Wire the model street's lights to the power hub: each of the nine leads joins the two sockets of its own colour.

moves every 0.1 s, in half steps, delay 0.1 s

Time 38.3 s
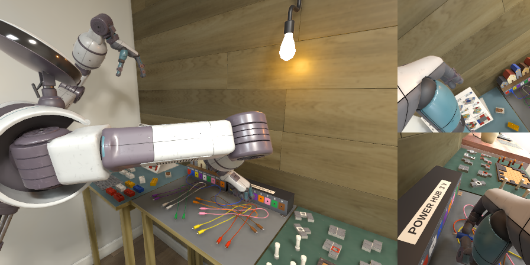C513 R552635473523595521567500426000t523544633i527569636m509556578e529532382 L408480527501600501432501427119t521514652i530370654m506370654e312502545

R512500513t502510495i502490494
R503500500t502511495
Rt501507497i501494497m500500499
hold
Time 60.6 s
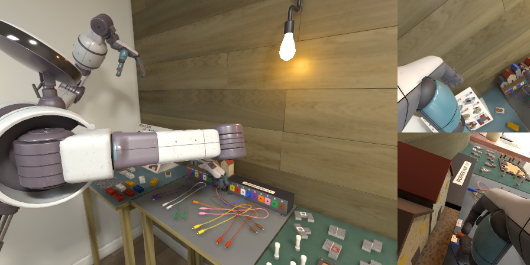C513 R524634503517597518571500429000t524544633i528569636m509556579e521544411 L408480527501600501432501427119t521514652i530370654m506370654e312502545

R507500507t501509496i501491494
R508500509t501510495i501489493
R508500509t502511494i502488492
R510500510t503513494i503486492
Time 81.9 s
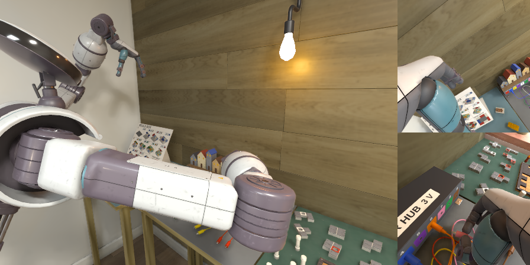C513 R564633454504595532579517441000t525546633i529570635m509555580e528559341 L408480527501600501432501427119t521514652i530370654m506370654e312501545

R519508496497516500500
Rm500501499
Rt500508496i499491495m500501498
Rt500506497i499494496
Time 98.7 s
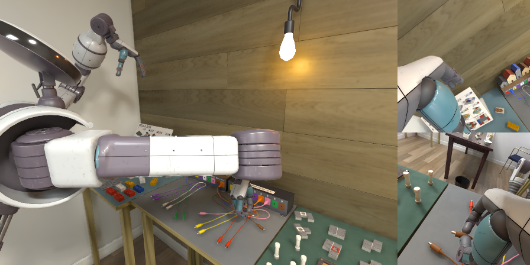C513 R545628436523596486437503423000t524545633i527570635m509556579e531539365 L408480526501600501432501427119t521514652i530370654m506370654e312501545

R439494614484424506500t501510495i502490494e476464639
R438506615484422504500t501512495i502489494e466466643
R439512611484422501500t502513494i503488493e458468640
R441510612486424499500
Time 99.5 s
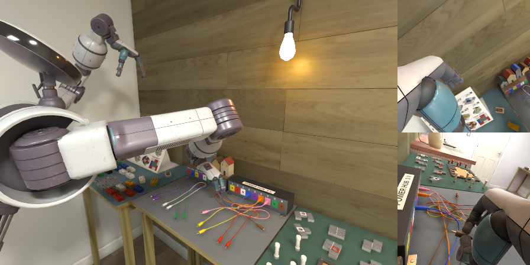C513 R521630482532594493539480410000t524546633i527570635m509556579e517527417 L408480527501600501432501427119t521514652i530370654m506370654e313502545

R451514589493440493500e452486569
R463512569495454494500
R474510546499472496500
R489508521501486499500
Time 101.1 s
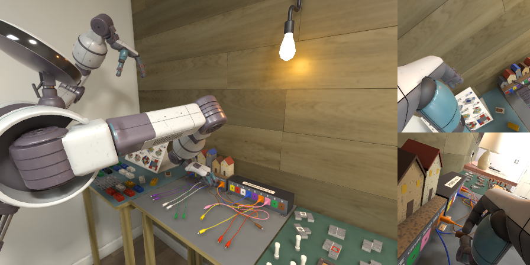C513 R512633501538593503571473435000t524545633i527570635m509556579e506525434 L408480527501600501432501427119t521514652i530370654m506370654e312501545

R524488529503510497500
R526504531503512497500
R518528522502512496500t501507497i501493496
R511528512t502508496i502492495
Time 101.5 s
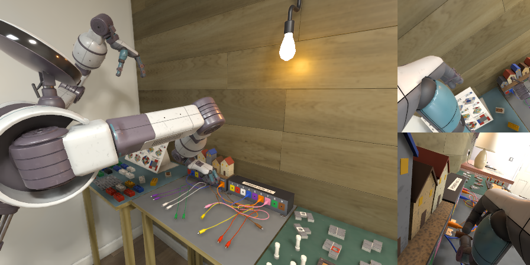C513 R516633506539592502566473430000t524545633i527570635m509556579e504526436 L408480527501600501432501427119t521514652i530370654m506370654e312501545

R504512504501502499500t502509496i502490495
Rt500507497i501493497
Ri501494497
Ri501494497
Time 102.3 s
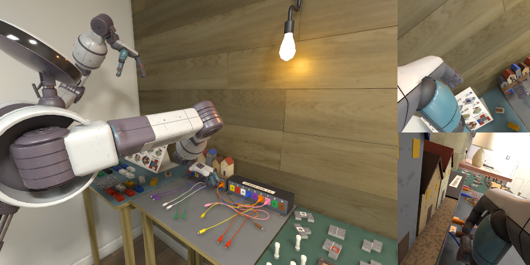C513 R517636507540592502565473429000t524545633i527570635m509556579e503530438 L408480527501600501432501427119t521514652i530370654m506370654e312501545

hold
hold
hold
R503498503
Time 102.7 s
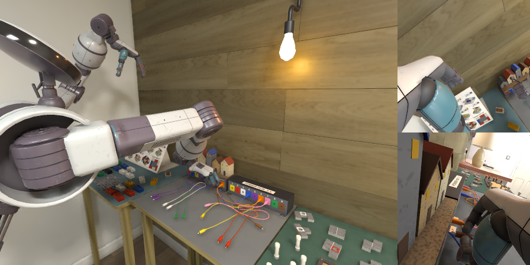C513 R517636507540592502565473429000t524545633i527570635m509556579e503530438 L408480527501600501432501427119t521514652i530370654m506370654e312501545

R505496506501502499500
R507496507
R505498506
R505500506
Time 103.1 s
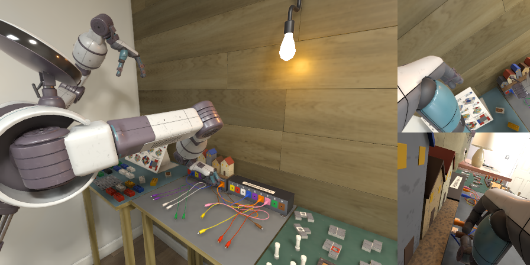C513 R518635508541591502564473428000t524545633i527570635m509556579e503530439 L408480527501600501432501427119t521514652i530370654m506370654e312501545

R505500506
R505500506t502507497
R507500507t502509496i502491496
R508502509t503510495i502490495
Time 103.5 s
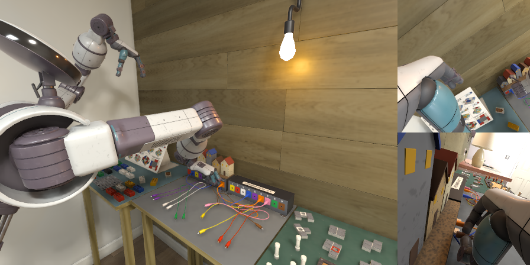C513 R519635509541591502564473428000t523545633i527570635m509556579e502530439 L408480527501600501432501427119t521514652i530370654m506370654e312501545

R510502510t503512495i502489494
R510500510t503513494i502487493
R511500512t504514493i503486492
R511502512
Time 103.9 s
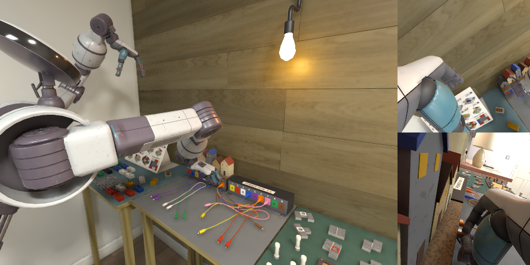C513 R519635510541591502564473428000t522546633i527570635m509556579e502530439 L408480527501600501432501427119t521514652i530370654m506370654e312501545

R510502510t504514493
hold
hold
hold
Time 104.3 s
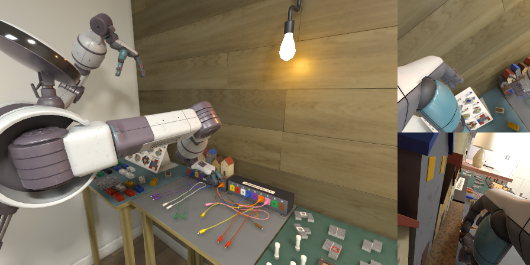C513 R520635510541591502564473428000t521546633i530570636m509556579e502531440 L408480526501600501432501427119t521514652i530370654m506370654e312501545

hold
R504500504
R501498501t505510495i500489493m500500503
Rt504502498i499497497m500498508
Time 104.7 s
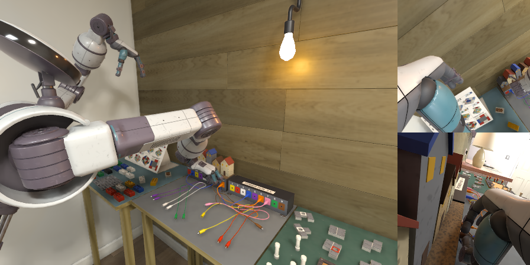C513 R520635510541591502564473428000t521546633i530570636m509556579e502531440 L408480527501600501432501427119t521514652i530370654m506370654e312501545

R500498500t504496500i498504499m500500510
R493500493503498500500t503494501i498506500
R488500484506496500500t502494501i498506501m499500507
R485502478513492499500t500497501i498503501
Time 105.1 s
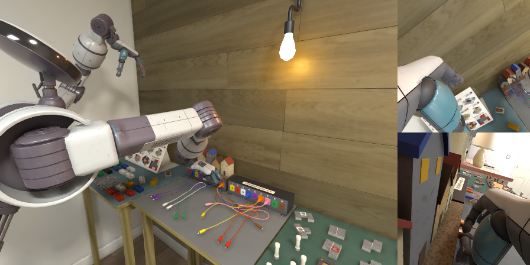C513 R519635509541591504565474428004t524541633i527576635m509555590e503530438 L408480527501600500432501427119t521514652i530370654m506370654e312501545

R485502478520486498500
R488504481524484499500t500501500m500500501
R493504487524484499500
R496502493516490499500
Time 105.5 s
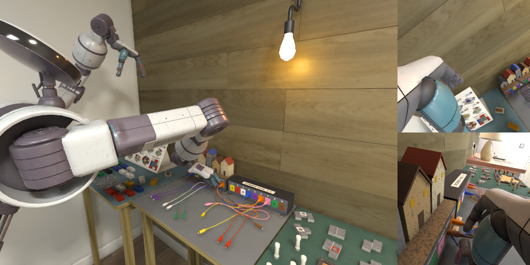C513 R516635507541589520571483431004t524540633i526576636m508554593e507527432 L408480527501600500432501427119t521514652i530370654m506370654e312501545

R496500498506496500500
hold
R501500501
hold
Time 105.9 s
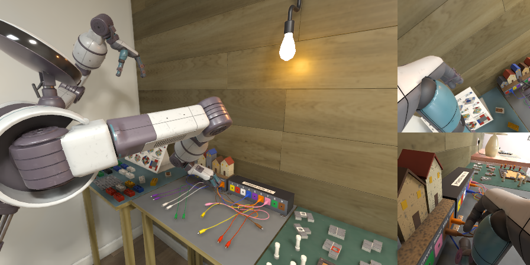C513 R516635506540588525573486433004t524541633i526576636m508554593e510526429 L408480527501600501432501427119t521514652i530370654m506370654e312501545

hold
hold
hold
R500500500
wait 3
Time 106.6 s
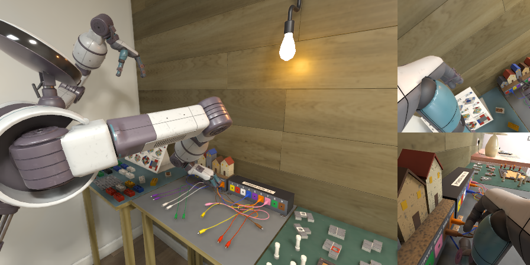C513 R516635506540588525573486433004t524541633i526576636m508554593e510526429 L408480527501600501432501427119t521514652i530370654m506370654e312501545

R496496496t500497500i500502500
R490490490
R482486478
R477484469500506500500
R469486463500532503500
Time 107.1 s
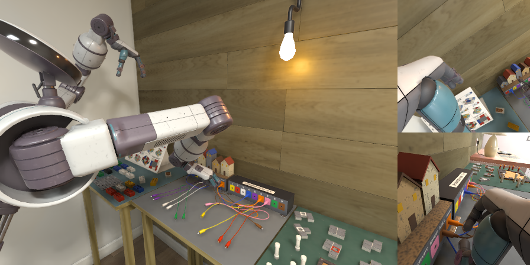C513 R514633504540588525573486433007t524538633i526578636m508554593e510524428 L408480527501600501432501427119t521514652i530370654m506370654e312501545

R466490461500562506500e489524521
R469496466500580506500e486538526
R473498474500586506500e478522535
R477500475500590506500e479518530
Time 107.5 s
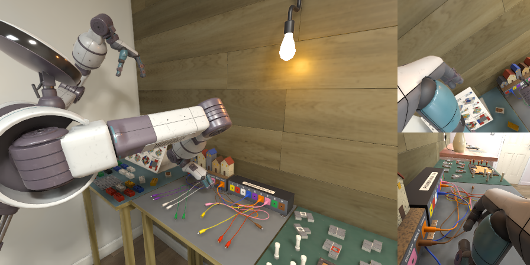C513 R507631495545589508538489408008t524538633i526578636m508554593e508529431 L408480527501600501432501427119t521514652i530370654m506370654e312502545

R478496474501590507500e484504523
R480500472501590507500e497512506
R481496474503590506500e512520486
R484500471505590506500e528530466
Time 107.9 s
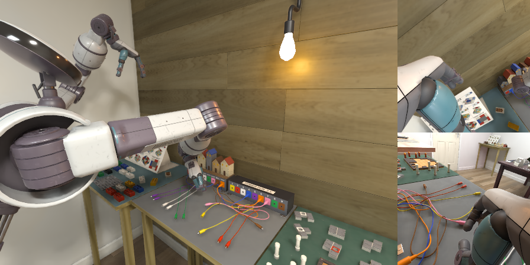C513 R503630489540590485485491402008t524538633i526578636m508554593e506530434 L408480527501600501432501427119t521514652i530370654m506370654e313502545

R487500468505590506500e537526449
R490500468506590503500
R491500467506590503500
R496502463506590503500
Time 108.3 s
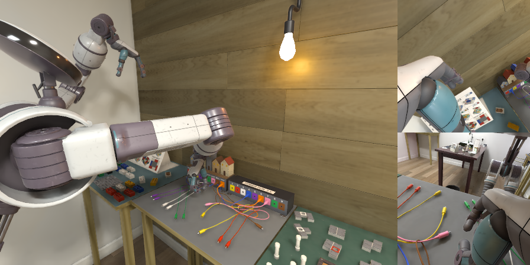C513 R499630482521592467425494434008t524538633i526578636m508554593e515535421 L408480527501600501432501427119t521514652i530370654m506370654e312502545

R501500460507590502500e560520379
R510498461507590502500e556514366
R520500463507592502500
R530500467507592499500
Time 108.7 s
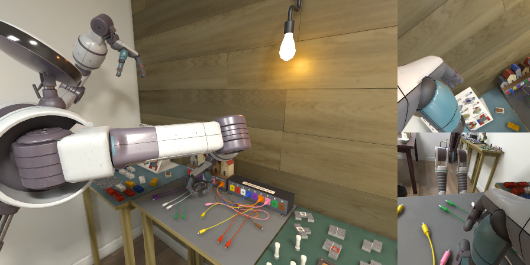C513 R498630474499593465401496490008t524538633i526578636m508554593e526537396 L408480527501600500432501427119t521514652i530370654m506370654e312501545

R536504472506590497500
R542502480506590497500
R544504489506590497500
R543508496504590496500e507488381
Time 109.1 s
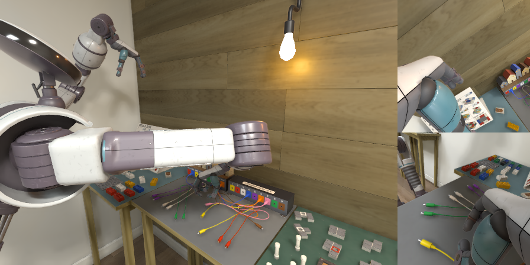C513 R504630470484595472410498544008t524538633i526578636m508554593e531537376 L408480527501600501432501427119t521514652i530370654m506370654e312501545

R542508502504590496500e502480400
R539508507502586496500
R535506508502578496500
R529506511502564496500
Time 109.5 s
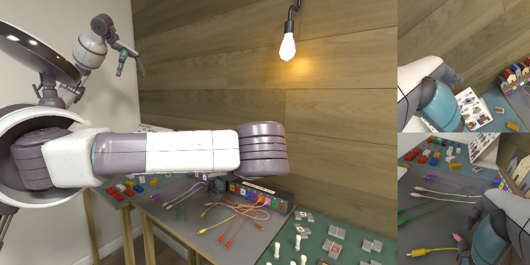C513 R512632470474595486452500588008t524538633i526578636m508554593e531534356 L408480527501600500432501427119t521514652i530370654m506370654e313502545

R524506508503546497500
R515504505503526497500
hold
hold
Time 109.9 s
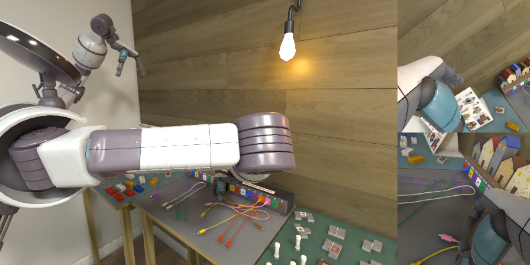C513 R516633472472596496485500599008t524538633i526578636m508554593e531529350 L408480527501600501432501427119t521514652i530370654m506370654e313502545

hold
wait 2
R499500501
hold
hold
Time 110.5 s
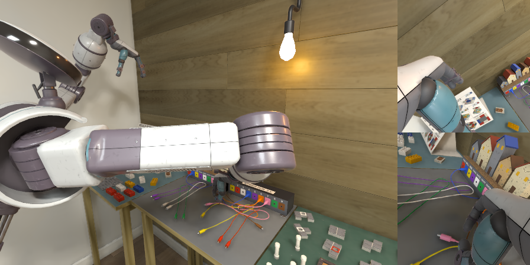C513 R516633472473596497485499599008t524538633i526578636m508554593e531529350 L408480527501600501432501427119t521514652i530370654m506370654e313502545

hold
R487510501499496499500
R475520499497494500500
R465532500499492501500
R466536499499492501500
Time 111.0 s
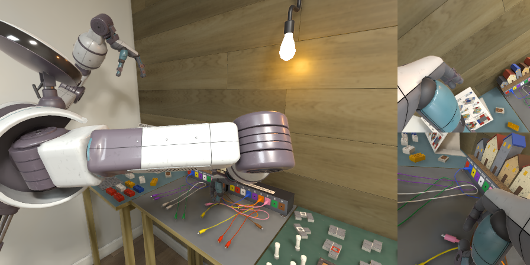C513 R512636472473596495482500598008t524538633i526578636m508554593e531530352 L408480527501600501432501427119t521514652i530370654m506370654e313502545

R475536499500494500500
R487528498
R496522498
R499512499
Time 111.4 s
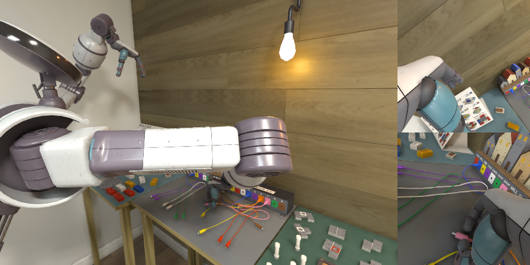C513 R508642472473596494479500598008t524538633i526578636m508554593e531532354 L408480527501600501432501427119t521514652i530370654m506370654e313502545

R499506501
hold
R500506500
hold
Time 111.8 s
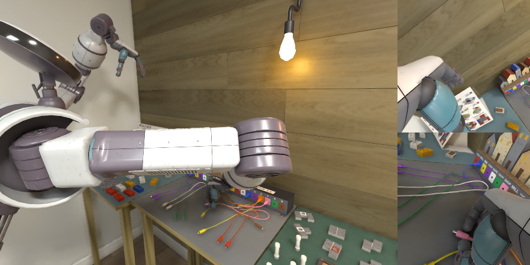C513 R508643472473596494479500598008t524538633i526578636m508554593e531533354 L408480527501600501432501427119t521514652i530370654m506370654e313502545

Rt500503501i500498500
Rt500506501i501495500
Rt500501501
Ri500495500
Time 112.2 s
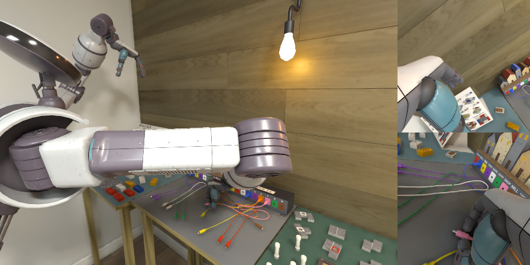C513 R509643472473596494479501598004t525540633i527574636m508554593e531533354 L408480527501600501432501427119t521514652i530370654m506370654e313502545

Rt499499500i500495500
Ri500495500
Ri501494499
Ri501494499
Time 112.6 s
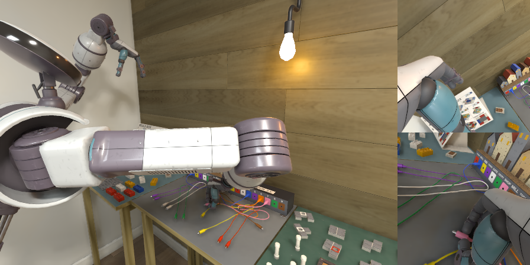C513 R508643472473596494479501598003t525538633i527570636m508554593e531533354 L408480527501600501432501427119t521514652i530370654m506370654e313502545

Rt499501500i500499499
Rt500505499i500498498m500500499
Rt500508498i501495497m500499496
Rt500509498i501493497
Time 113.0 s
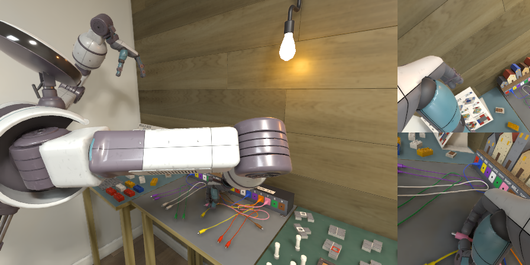C513 R508643472473596494479501598001t524539632i528567635m508554592e531533354 L408480527501600501432501427119t521514652i530370654m506370654e313502545

Rm500500496
Rm500500496
Rm500500496
Rt501508498i501494497m500500496
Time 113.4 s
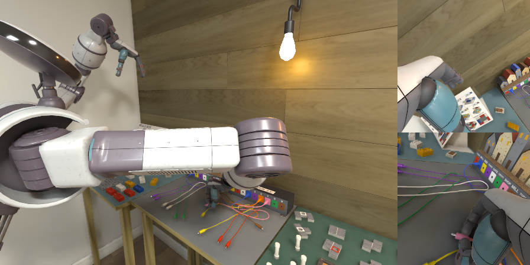C513 R508643472473596494479501598000t524540633i528566635m508554587e531533354 L408480527501600501432501427119t521514652i530370654m506370654e313502545

Rm500500496
Rt501510497i502492496m500500496
R499500501t501515494i502488493
R499494501t502516494i503487493m500501497
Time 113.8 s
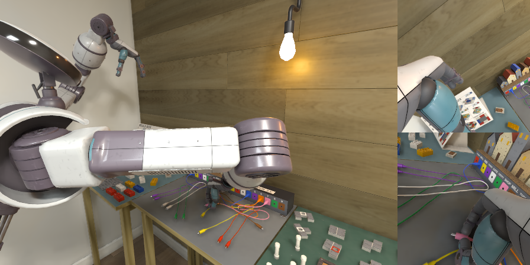C513 R508643472473596494479501598000t524540633i529566635m508554582e531533354 L408480527501600501432501427119t521514652i530370654m506370654e313502545

R497480503500498500500i500487492
R496468501500492500500t503516493m500501498
R486462499501464501500m500501499
R476466498506434503500
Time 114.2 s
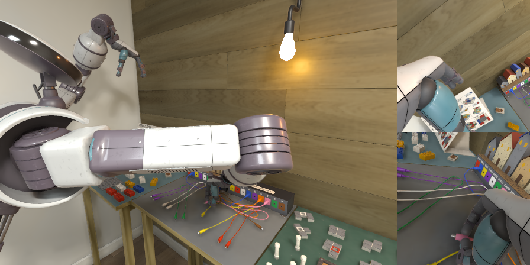C513 R507637472474596491470500595000t522541633i528565635m508555579e531532354 L408480527501600501432501427119t521514652i530370654m506370654e313502545

R472472502505416506500
R473480506505410506500
R470484512503408506500e496518605
R467488514501408507500e491512620
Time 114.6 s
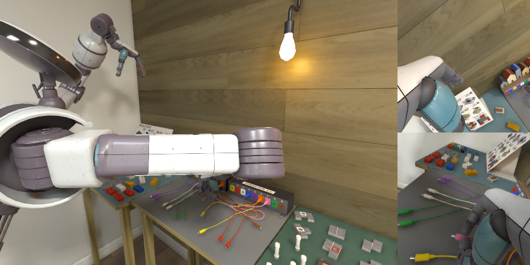C513 R502633472480596482421495561000t522541633i528565635m508556579e531539367 L408480527501600501432501427119t521514652i530370654m506370654e313502545

R465490519501408507500e484510630
R465496519498408507500e477514634
R469494523498408507500e468506636
R469500523497408506500
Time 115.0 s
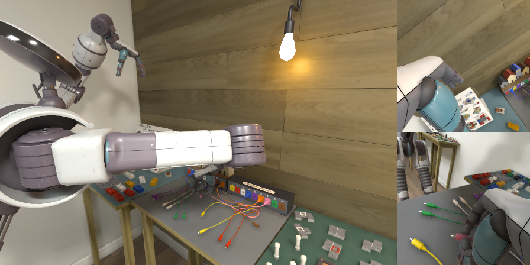C513 R496631475490596473401490501000t522541633i528565635m508556579e527541393 L408480527501600501432501427119t521514652i530370654m506370654e313502545

R474500527497408506500
R479500530494408505500
R486502532494408505500
R490502531494408503500e442486608
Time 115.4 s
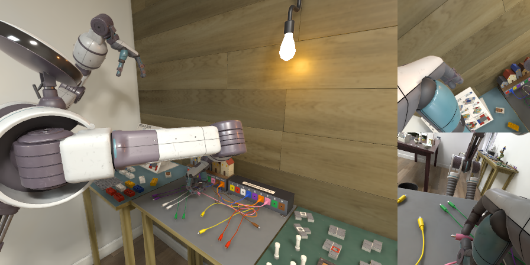C513 R493631480502595470416485448000t522541633i528565635m508556579e521542411 L408480527501600501432501427119t521514652i530370654m506370654e313502545

R496502531494408503500e437460605
R502502528493408501500e439454593
R506502527492408500500
R508504526493408498500
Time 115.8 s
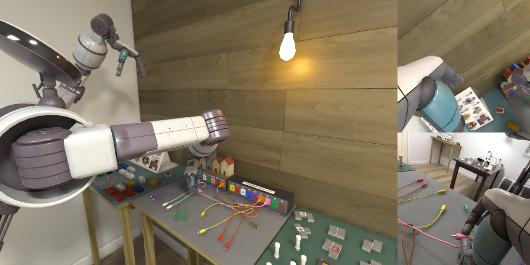C513 R493632486518595473464480409000t522541633i528565635m508556579e509536431 L408480527501600501432501427119t521514652i530370654m506370654e313501545

R510500526493408498500
R512502524493408498500
R513502523494408497500e479452519
R517502528496410496500e491458505
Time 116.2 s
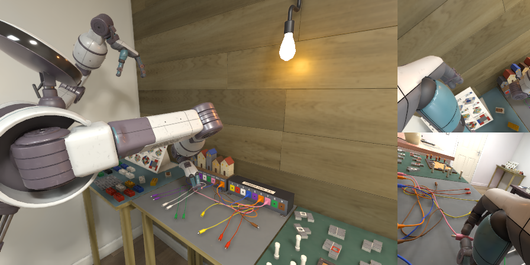C513 R496632492532594485526476406000t522541633i528565635m508556579e503531439 L408480527501600501432501427119t521514652i530370654m506370654e313502545

R527502538496418496500e496470501
R535508549496432496500
R540504558499458496500
R536506554500482497500
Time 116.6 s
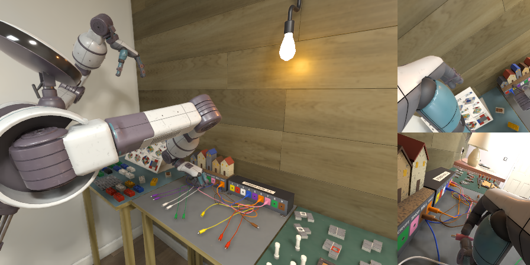C513 R502633501538593500569472433000t522541633i528565635m508556579e501524440 L408480527501600501432501427119t521514652i530370654m506370654e313502545

R521504535
R508502514
hold
hold
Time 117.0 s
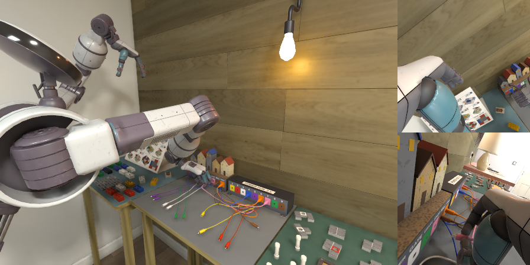C513 R506634507538592501571472435000t522542633i528565635m508556579e499525442 L408480527501600500432501427119t521514652i530370654m506370654e313502545

hold
hold
R514504509503506497500
R526506519507514493500
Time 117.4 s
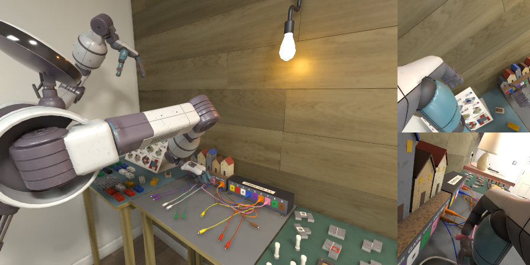C513 R506634507539592502571472435000t522541633i528565635m508556579e499525442 L408480527501600501432501427119t521514652i530370654m506370654e313502545

R530506527509518492500
R527504526509518492500
R516502518
hold
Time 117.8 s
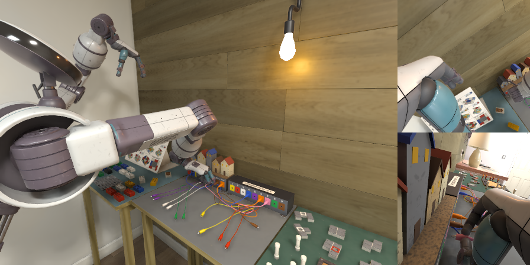C513 R512635512544590502560472425000t522542633i528565635m508556579e497530445 L408480527501600501432501427119t521514652i530370654m506370654e313502545

hold
hold
R501500501501502499500
R504500504501504499500
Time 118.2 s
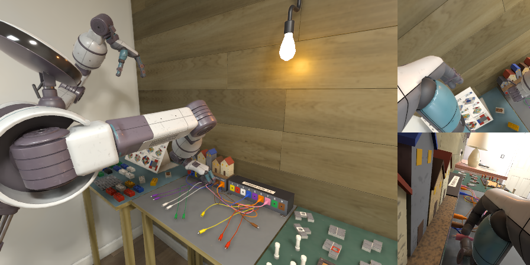C513 R512635512544590502560472425000t522542633i528565635m508556579e497530445 L408480527501600501432501427119t521514652i530370654m506370654e313502545

R504502507
R505500506
R504500504
R504498504
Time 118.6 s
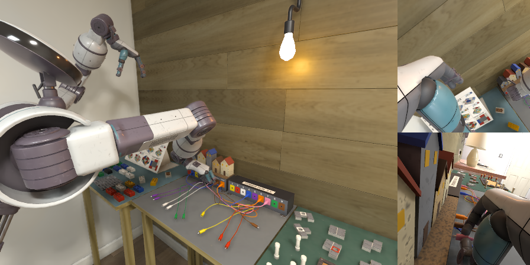C513 R513635513544590502559472424000t522542633i528565635m508556579e497530445 L408480527501600501432501427119t521514652i530370654m506370654e313502545

R504500504
R505500506
hold
hold
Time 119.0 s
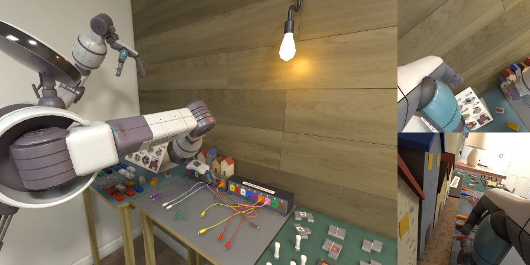C513 R514635514544590502559472424000t521542633i528565635m508556579e496530446 L408480527501600501432501427119t521514652i530370654m506370654e313502545

hold
R504502504501500499500
R505502509
R508502512500500497500
R509502513502498496500
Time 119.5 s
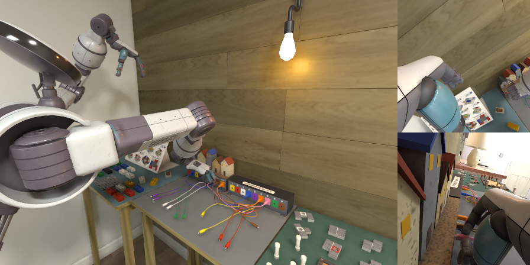C513 R514635514545589503559473424000t521542633i528566635m508556579e496531446 L408480527501600501432501427119t521514652i530370654m506370654e313502545

R511502515
R511502512
R510502510501500499500
hold
